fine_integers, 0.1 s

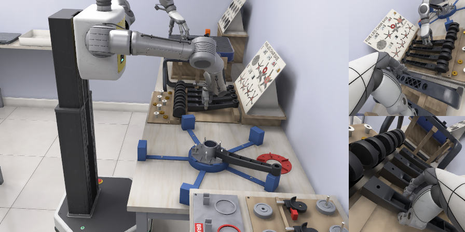R 539 169 827, 0 0 -100, 0 100 0, 30, tips 14 26 134, 25 72 135, 6 72 135, -12 71 132. L 365 580 1093, 0 0 -100, -77 64 0, 104, tips 9 10 133, 25 -112 135, 6 -113 135, -11 -113 131. Base. Camera 380 -1512 1620, 0 89 -46, 100 2 4
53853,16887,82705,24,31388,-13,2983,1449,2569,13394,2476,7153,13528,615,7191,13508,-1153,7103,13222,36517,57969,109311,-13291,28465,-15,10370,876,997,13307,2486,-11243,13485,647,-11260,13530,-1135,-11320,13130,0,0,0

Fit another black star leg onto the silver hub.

53873,16927,82895,35,31391,-12,1346,1949,6669,11794,2276,5153,12828,615,6091,13108,-1153,6403,13021,36529,57952,109320,-13291,28464,-8,10370,877,990,13309,2492,-11246,13485,653,-11255,13531,-1135,-11319,13131,6,0,0
